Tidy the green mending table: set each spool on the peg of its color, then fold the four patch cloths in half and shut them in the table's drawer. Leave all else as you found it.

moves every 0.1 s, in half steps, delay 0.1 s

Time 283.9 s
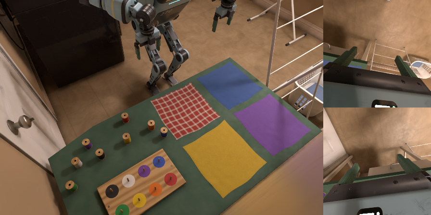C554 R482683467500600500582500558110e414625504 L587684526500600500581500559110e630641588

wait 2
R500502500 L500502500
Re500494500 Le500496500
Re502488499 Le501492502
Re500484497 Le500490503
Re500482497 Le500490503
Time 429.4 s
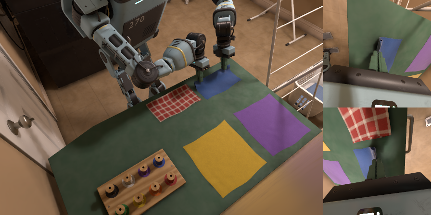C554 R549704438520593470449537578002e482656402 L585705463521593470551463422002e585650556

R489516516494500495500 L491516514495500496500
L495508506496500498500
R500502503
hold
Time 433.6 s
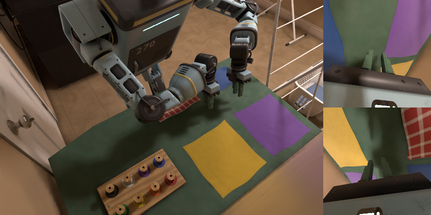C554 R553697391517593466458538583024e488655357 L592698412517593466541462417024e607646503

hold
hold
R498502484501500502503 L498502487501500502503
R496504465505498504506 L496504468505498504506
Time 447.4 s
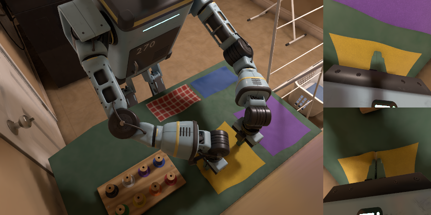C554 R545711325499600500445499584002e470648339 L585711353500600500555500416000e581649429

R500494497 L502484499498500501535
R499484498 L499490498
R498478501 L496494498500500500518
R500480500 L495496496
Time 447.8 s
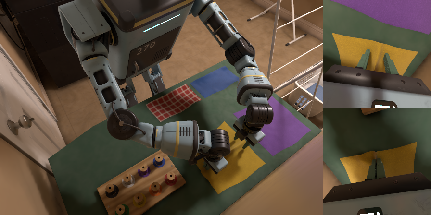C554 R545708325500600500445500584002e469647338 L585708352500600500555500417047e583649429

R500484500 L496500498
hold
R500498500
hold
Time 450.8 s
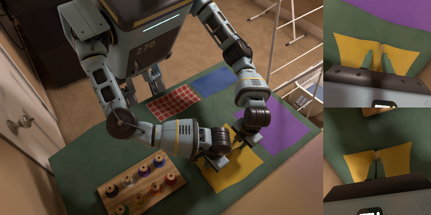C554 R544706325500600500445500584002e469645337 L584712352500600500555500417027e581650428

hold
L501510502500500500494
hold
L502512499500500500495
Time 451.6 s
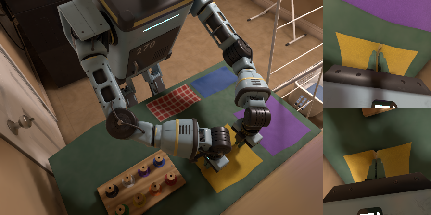C554 R544706325500600500445500584002e469645337 L584712352500600500555500416007e581650428

hold
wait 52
R500490500 L500500503
R500478500 L500486503
R497466502 L500466500500500500495
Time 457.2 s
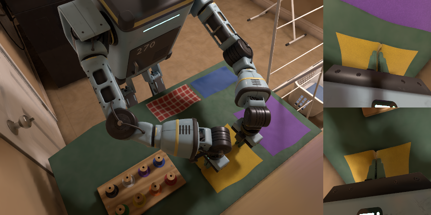C554 R545704325500600500445500583002e469645337 L584711352500600500555500416005e581650428

R493458508 L498450501e518476504
R493456510 L496446505
R492456513 L496446511
R491458514 L490450513
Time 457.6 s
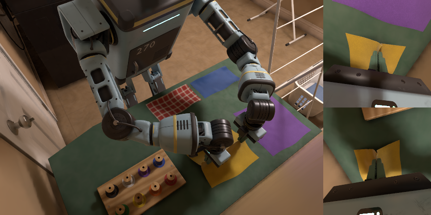C554 R543695326500600500445500583002e467642335 L583701353500600500555500416002e584646429

R490456513 L491448514
R490456513 L489448516
R489460516 L488450517
R481472525 L484460522
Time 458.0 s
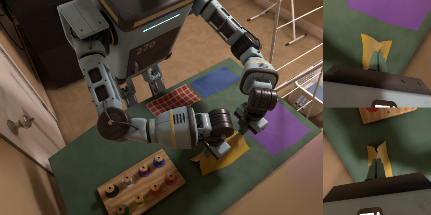C554 R541685329500600500445500584002e465639333 L581689356500600500555500417002e588643432

R474482532 L479470529
R472488536e474500489 L472478536e521498521
R471488537 L467484540e527490525
R471488537 L468486544e528484527
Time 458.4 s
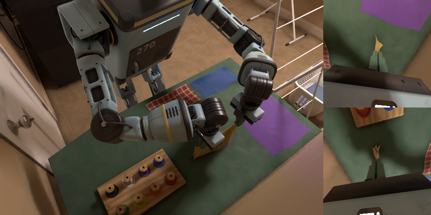C554 R536681336500600499445500584002e461639331 L576683362501600500555499417002e592643435

R472488536 L469486541e525482523
R477492530 L475490534e519484518
R483494520e488492494 L481494525e512488513
R492496509 L491496512
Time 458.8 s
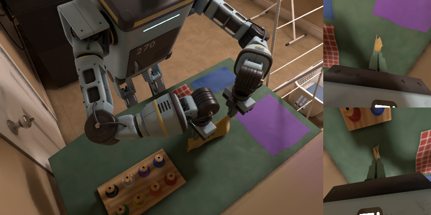C554 R531679343500600499445500584002e457639330 L570680370501600500555499417002e597640440

R497500502 L495500504
hold
hold
hold
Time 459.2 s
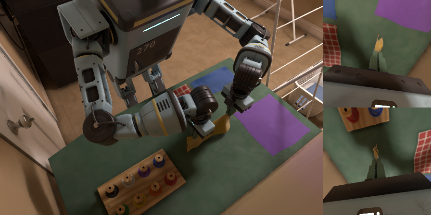C554 R530679344500600500445500584002e456638329 L569680371500600500555500417002e598639441

hold
hold
hold
hold
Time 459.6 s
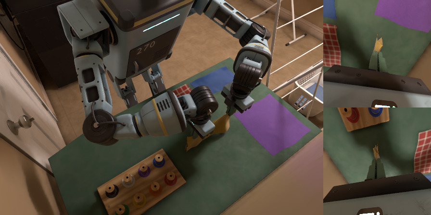C554 R530679344500600500445500584002e456638329 L569680371500600500555500417002e598639441

hold
hold
hold
hold
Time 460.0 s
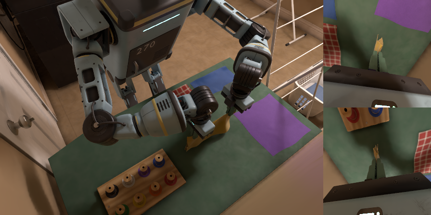C554 R530679344500600500445500584002e456638329 L569680371500600500555500417002e598639441

hold
hold
hold
hold
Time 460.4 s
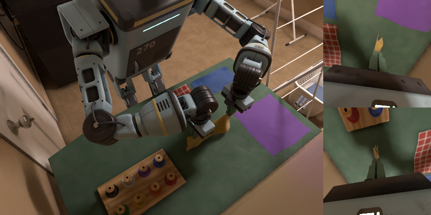C554 R530679344500600500445500584002e456638329 L569680371500600500555500417002e598639441

hold
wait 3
R495506506499500498500 L498506507
R491514514498500497500 L491514514496500498500
R485524524495500496500 L484524522495500496500
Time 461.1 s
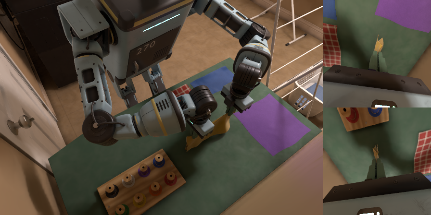C554 R529680345500600499445501584002e455638329 L569681372500600499555499417002e598639441

R482528529494498495500 L482528529494500495500
R481532532494500495500 L480532530492500496500
R480532530494500495500 L480532530492500496500
R480532530491500494500 L480534530491500494500
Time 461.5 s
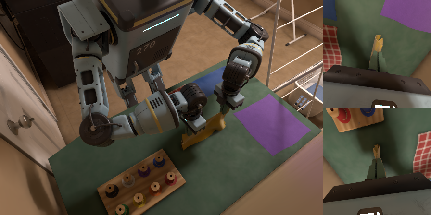C554 R526686351504600494445507583002e452642330 L565687378504600494555493417002e599643447

R480530530490500493500 L480532530490500493500
R479530531488500491500 L480530530490500493500
R480530530488500491500 L481530532488500491500
R480530530490500493500 L480530530487500492500
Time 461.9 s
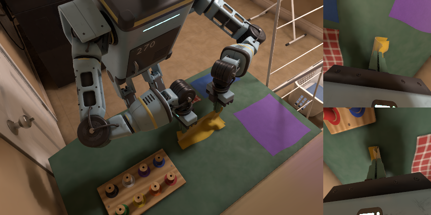C554 R521692357510599486446517582002e448647331 L561694385509599486554483418002e600648453

R480530530490500493500 L480532530487500492500
R480530530488500491500 L482530529488500491500
R482528529487500492500 L483530528488500491500
R483528528487500492500 L482530526490500493500
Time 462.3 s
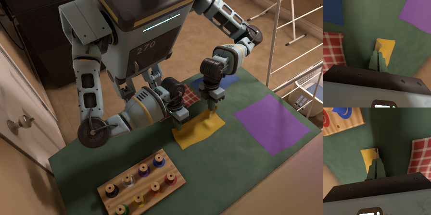C554 R517699363515596477447527580002e445652333 L556700391515596477553472420002e600653459

R483528528488500491500 L482528526488500494500
R482526526488500491500e494518509 L483528528487500492500
R482526526490500493500e497518510 L483528528488500491500
R487522522491500494500 L486522521490500493500
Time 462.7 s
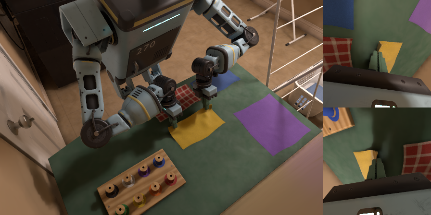C554 R513705369521593469449538577002e444656335 L553706397521593468551462423002e599658464

R489516516494500495500 L489514516494500495500
L495508506
hold
L500500500
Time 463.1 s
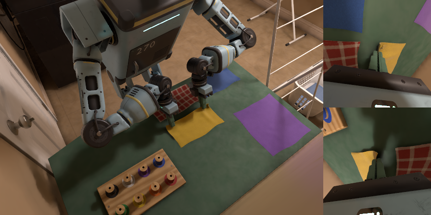C554 R511708372524591465450542576002e443660337 L551709399523591465550458424002e598661467

hold
R500500500
hold
R500500500498500501510 L500500500498500501510
hold
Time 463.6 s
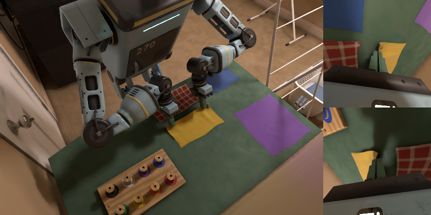C554 R511708372523591465450542576003e443659337 L551709399523591465550458424002e598661467

L500500500500500500500
hold
R500500500502500499512 L500500500500500500512
L500500500
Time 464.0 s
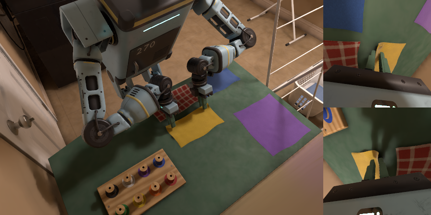C554 R512708372523591465450542576019e444660337 L551709399523591465550458424019e598661467

R500500500500500500500
hold
R498498501 L498496501
R497490502501500502500 L498490504503500500500
R495480506505500504500 L496480508505500504500
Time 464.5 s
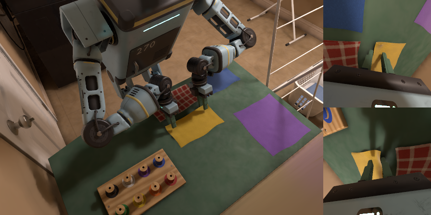C554 R511707372523591465450542576024e444660337 L550708400523591465550458424024e598661467

R493472510509500506500 L493472510508500504500e508484487
R493468510509500506500 L494468509509500506500
R495468506510500507500 L496466505510500507500
R500468500512500509503 L500470500513500508503
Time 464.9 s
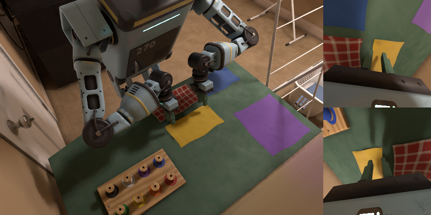C554 R510701374520594471449535578024e444658336 L549702402519593470552464422024e599658465

R506470491513500510500 L506470491514500509500
R509470486514500509500e508470484 L509470486516500511500
R511472484516500511500e510456477 L509470486516500511500
R511472484516500511500e510456480 L509470486514500509500
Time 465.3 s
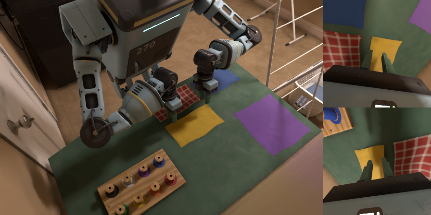C554 R511694372513597481446523581027e446653334 L551696400513597480554477419027e600655461

R509470486514500509500 L509470486514500509500e505474476
R508472487512500509503 L508472487514500509503e509466478
R507478490510500507500 L507478490510500507500e510468483
R505488494 L505486494505500504500e507478490
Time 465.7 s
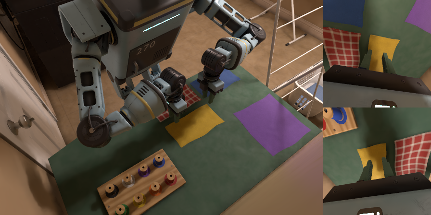C554 R513688369506599491445511583030e447646330 L552689397506599491555489417030e602649456

R502496499
R500498500501500502500
hold
R500500500500500500500
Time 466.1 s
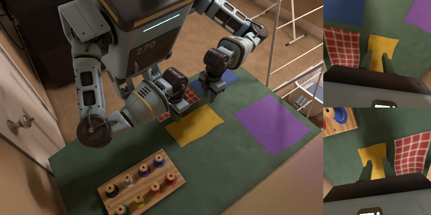C554 R513687369505600493445508583030e448645330 L553688396505600492555491417030e603646455

hold
hold
R500504500 L500502500
R500516500e501530504 L498516501503500500500e496528498
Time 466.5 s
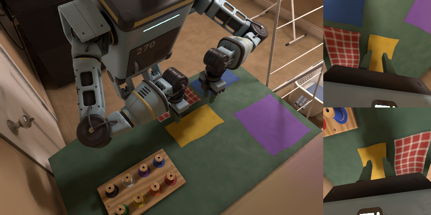C554 R513687369505600493445509583030e448645330 L553688396505600492555491417030e603646455

R498536501501500502500e503564508 L500536503504500502500e493562498
R497548502e505584506 L500550503e495580496
R502542499e506582505 L499544498e495578494
R502534499e511572504 L500532497499500498500e496568491
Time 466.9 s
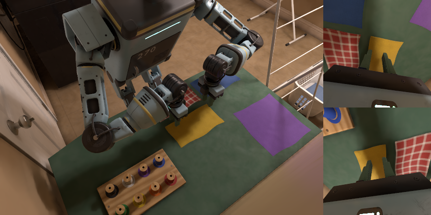C554 R513695369504600494445507583030e448657331 L553697397504600494555493417030e601657455

R503518498499500498500e511554504 L500518497498500497500e496552491
R503502498e506528505 L502502499e496526495
R502496499499500498500 L502496499
hold
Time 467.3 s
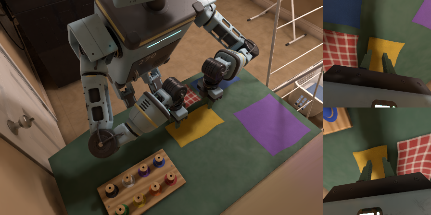C554 R514698369505600493445508583030e450668332 L553699396505600493555491417030e600668453

hold
hold
B500500503
B504499514
B510498531
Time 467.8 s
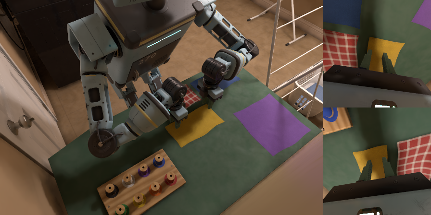C554 R514698369505600493445509583030e450668332 L553700396505600493555491417030e600668454

B515497547
B519496559
B521495564
B521495564
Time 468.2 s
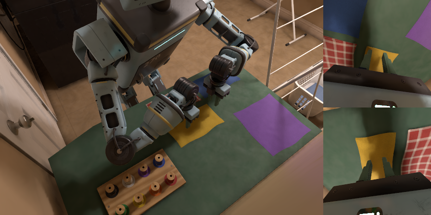C554 R527698369506600494435508575030e469668325 L563700402506600494565491425030e602668464

B518496557
B514497545
B509498529
L498500501
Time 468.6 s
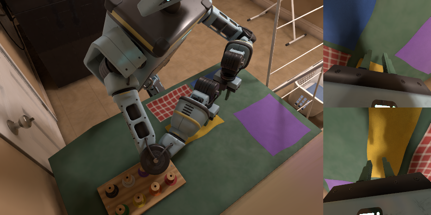C554 R545699372507600495423508563030e495668318 L575700410507600495577492437030e603668478

hold
hold
hold
hold
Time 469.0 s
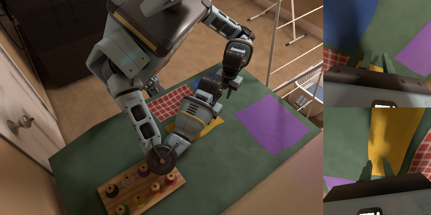C554 R547698373507600495422508561030e498668318 L575700411507600495578491438030e603668480

R503500500500500500503 L503500498
R513500498500504500500e509486496 L515500494500504500500e511482502
R530502493501508502503e518470491 L533502487501506502505e521462504
R549504488502510503500e528458491 L556502478502510503500e528446504
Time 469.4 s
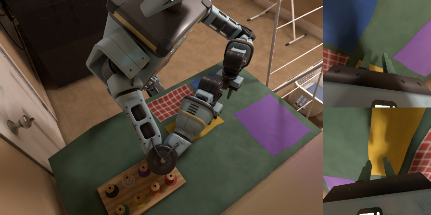C554 R548698372507600495422508562033e499667318 L577700410507600495578491438030e604667480

R563504487502514503504e536452495 L573502470502514503504e523450500
R569504485504516502500e539448498 L577502466501514502500e514466495
R570504487504516502504e536460505 L577504466501514502504
R569504485501516502500e536480515 L577504466501514502500
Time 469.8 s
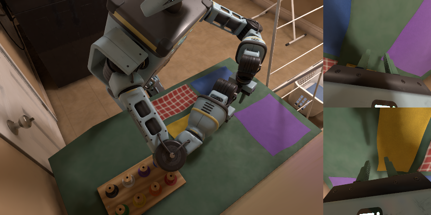C554 R561699370504600496429506570040e506657317 L591700405505600496572494431039e608657480

R569504485501516502504 L577502466501514502503
R569504485503516500500 L577502466501514502500
R569504485503516500504 L579502465501516502504
R569504485503516500500 L577502466501516502500
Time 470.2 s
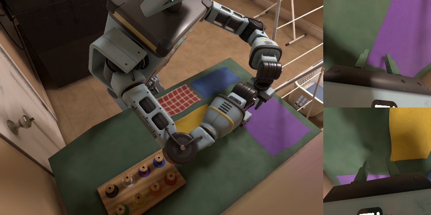C554 R575700366502600498438503578048e514654321 L608701398502600498564497423046e609653475

R570504487501514502500 L577502466501514502504
R566506490501512502500 L577502466503514500500
R562508496501510502500 L577502469503514500500
R557512502 L571508484
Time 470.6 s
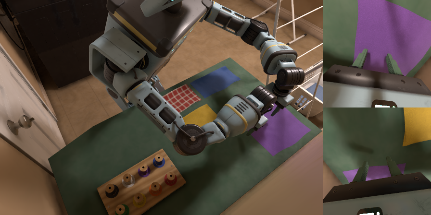C554 R590701364500600500446500584052e522653328 L625702391500600500555500416054e608650465

R553514510500502497503 L566514500499502498500
R552514513 L562518513
R548514511499500498500 L558518514
R539512508 L547516509
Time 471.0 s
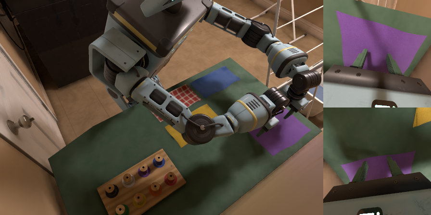C554 R602704365500600501449499586055e530652337 L639705390499600500552500414054e607647459

R529508505 L535510506
R515504504 L517504502
hold
L500500500
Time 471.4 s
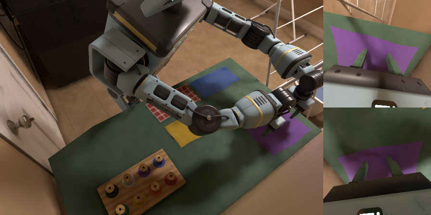C554 R608706367500600500448500586055e534650344 L647707391499600500552500414054e606647456

hold
hold
R500506500 L498502501
R498512501 L497504502
